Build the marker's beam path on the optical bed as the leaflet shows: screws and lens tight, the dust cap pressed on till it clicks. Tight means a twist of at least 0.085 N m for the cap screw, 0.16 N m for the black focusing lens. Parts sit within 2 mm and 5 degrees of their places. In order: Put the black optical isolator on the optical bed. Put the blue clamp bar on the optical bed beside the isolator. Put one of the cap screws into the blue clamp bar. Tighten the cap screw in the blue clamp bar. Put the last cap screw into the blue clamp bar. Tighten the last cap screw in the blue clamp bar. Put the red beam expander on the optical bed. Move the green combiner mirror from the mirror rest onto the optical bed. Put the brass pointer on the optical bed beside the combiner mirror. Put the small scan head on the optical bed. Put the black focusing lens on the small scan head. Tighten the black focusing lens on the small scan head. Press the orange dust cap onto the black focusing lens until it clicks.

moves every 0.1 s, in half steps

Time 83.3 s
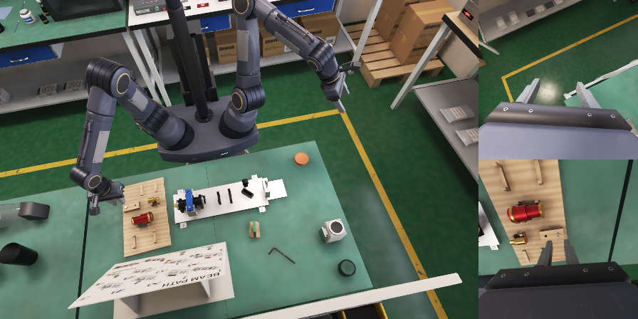C560 R363736350500600501401500483022e394627401 L582697428553584488467508406074e494630487

R497506501
hold
hold
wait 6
R501500503
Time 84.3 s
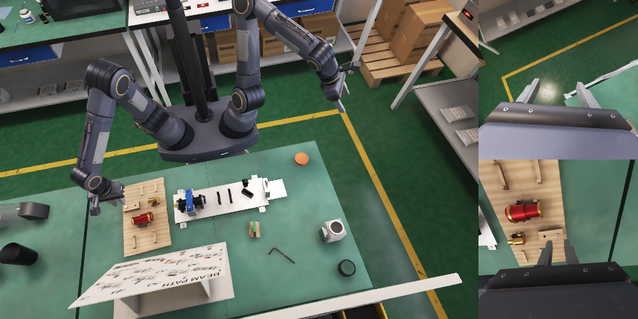C560 R363737350500600501402500482022e394627400 L582697428553584488467508406074e494630487

hold
hold
hold
R500502500
R500508500
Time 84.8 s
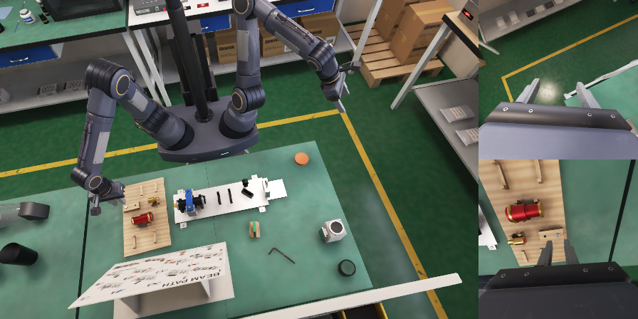C560 R363737350500600501402500482022e394627400 L582697429553584488467508406074e494630487

R499522502
R501534503498500499500
R501542503
R501544504
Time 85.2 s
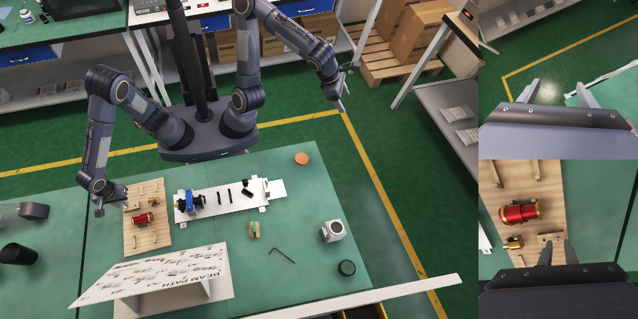C560 R364744350500600500402500482022e393629396 L582697429553584488467508406074e494630487

R501536503
R501524503
R501512503
R499504502
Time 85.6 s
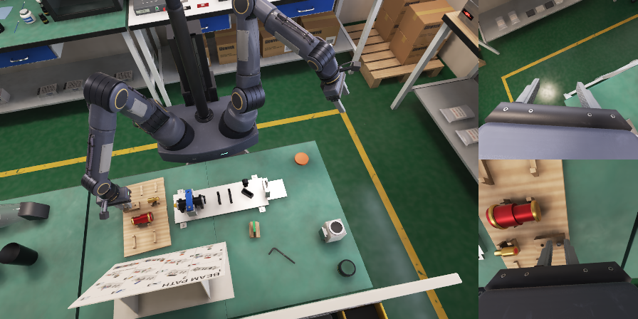C560 R364750351500600500402500482022e393631391 L582697428553584488467508406074e494630487

hold
R500500500
R500500500500500500478
hold
hold
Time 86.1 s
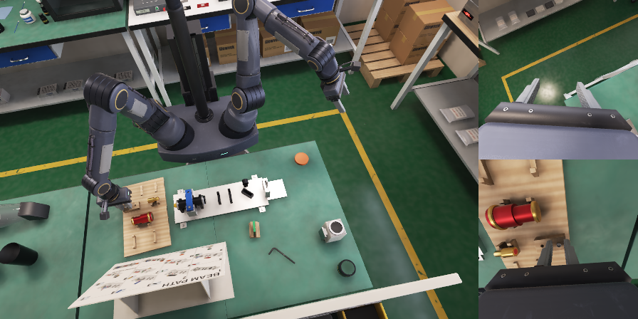C560 R364750350500600500402500482018e393631391 L582697428553584488467508406074e494630487

hold
hold
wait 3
R499498502
R499494502
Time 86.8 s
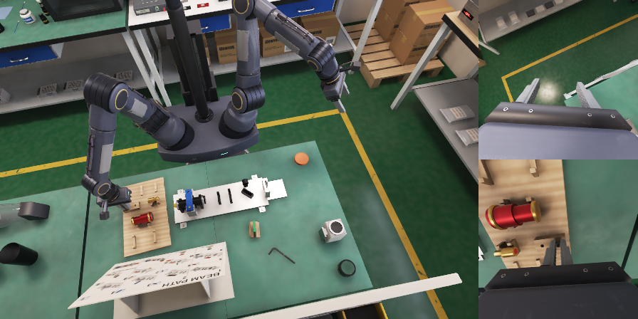C560 R364750351500600500402500482008e393631391 L582697428553584488467508406074e494630487

R499488502
R499480502
R501472503500496500500
R507464504500490500500
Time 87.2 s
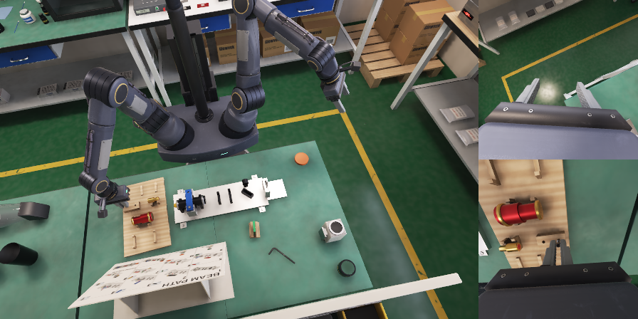C560 R364745351500600500402500480008e393629395 L582697428553584488467508406074e494630487

R516458510500480500500e502480543
R525458515500468500500e499480552
R536462519500452500500e488480559
R547464523500438500500e478480564
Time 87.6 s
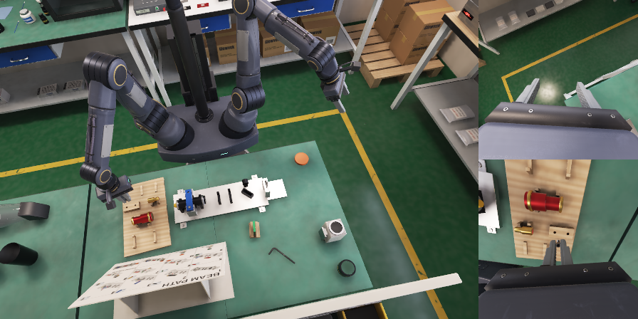C560 R371736354500600499412500452008e392625406 L582697429553584488467508406074e494630487

R553470524500430500500
R557474524500426500500
R560476523500424500500
R561478521502422501500
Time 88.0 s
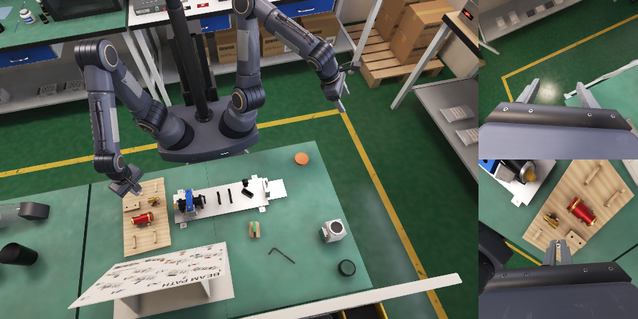C560 R384730359500600499452499412008e383622419 L582697429553584488467508406074e494630487

R559482518502424501500e473500524
R561484514500424500500e482500515
R561486513500424500500e489500507
R560488510500424500500
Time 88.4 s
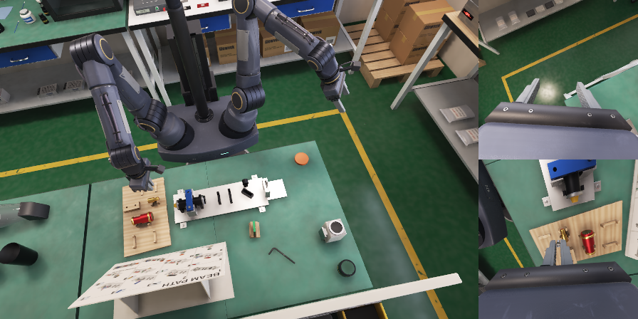C560 R397727362499600500509500400008e379622422 L582697429553584488467508406074e494630487

R561492506501424498500
R560496504501426498500
R563498502500422500500
R563500501500422500500e536498487
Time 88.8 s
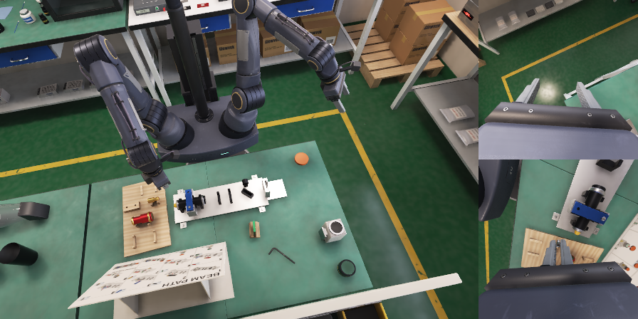C560 R409726362499600500557500418008e382622420 L582697429553584488467508406074e494630487

R562502498501426498500e541500485
R561506494501426498500
R555510493500432500500
R548516495500442500500
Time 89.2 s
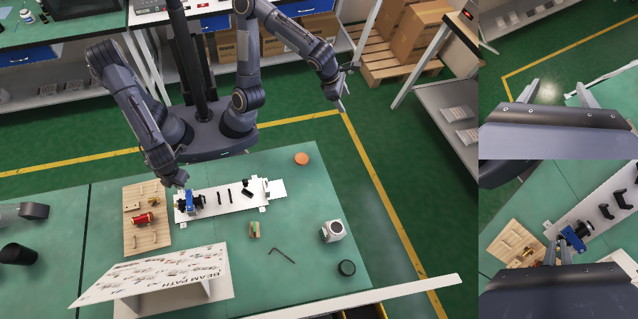C560 R424728361499600500594501465008e391622416 L582697429553584488467508406074e494630487

R535518495501456498500
R523520495499470497500
R511518498499484497500
R504514501500494500500
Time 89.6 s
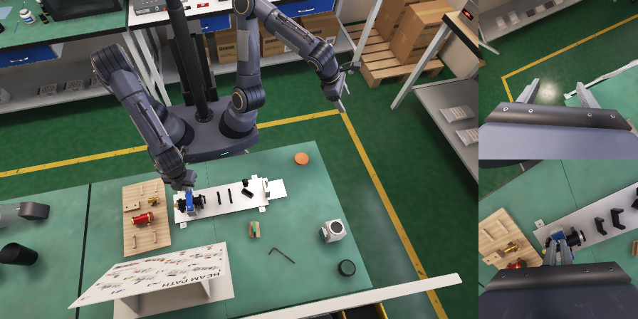C560 R428732360500600500599500483008e396623411 L582697428553584488467508406074e494630487

R500508500500498500500
hold
R497500501
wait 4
R499500502
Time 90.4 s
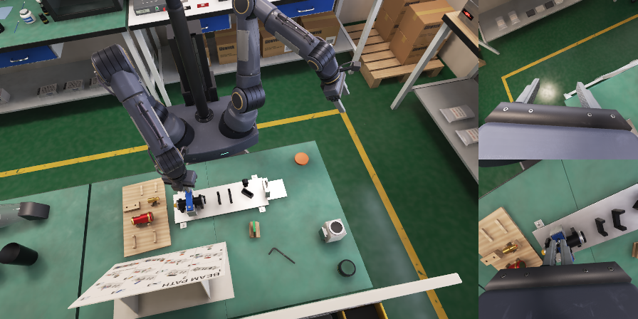C560 R428733360500600500599500484008e397624411 L582697429553584488467508406074e494630487

R499502502
R500504500
R500506500
R497508501
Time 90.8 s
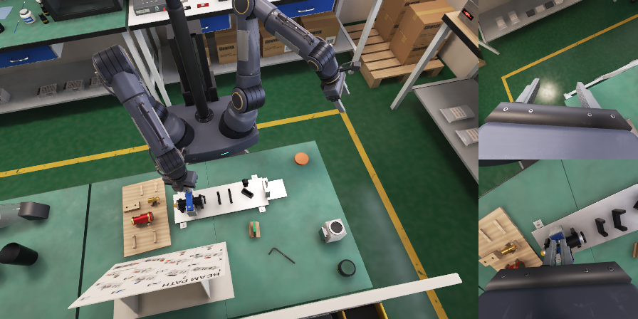C560 R429734360500600500599500484008e398624410 L582697429553584488467508406074e494630487

R497510501
R499510502
R499508502
R497508501
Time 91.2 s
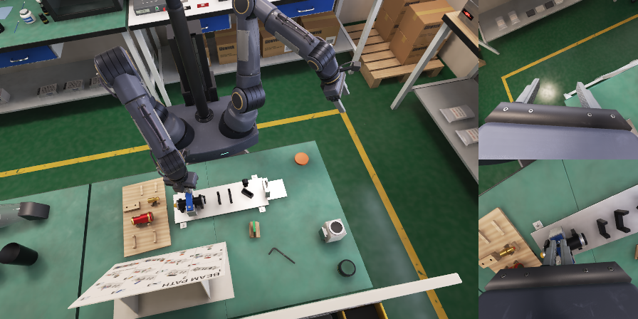C560 R429736361500600500599500484008e399624409 L582697429553584488467508406074e494630487

R497508501
R497508501
R500508500
R499500502
